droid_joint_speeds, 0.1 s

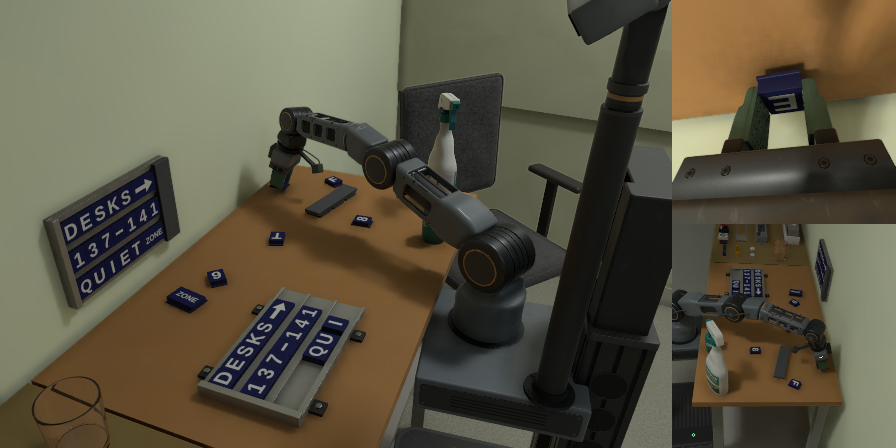R joints 33 64 29 9 71 -30, 652 -348 34, 31 -2 -95, 8 100 0, 33. Torso joints 467. Base. Camera 111 970 690, 24 -84 -49, -96 -27 0

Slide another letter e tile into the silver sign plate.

[-0.05, -0.69, 1.09, 0.01, -0.41, -0.01, 0.74, 0.001, 0.000, 0.000, 0.00]
